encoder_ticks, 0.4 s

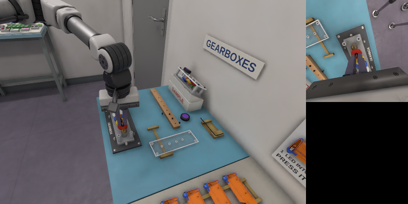R joints -19 93 102 125 95 78 32, 528 -265 57, 0 0 -100, -68 74 0, 8. Torso joints 644. Base. Camera 241 -512 444, 70 33 -63, 47 -88 5
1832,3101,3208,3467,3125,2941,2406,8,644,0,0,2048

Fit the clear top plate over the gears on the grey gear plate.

1832,3107,3198,3469,3115,2946,2406,18,644,0,0,2048
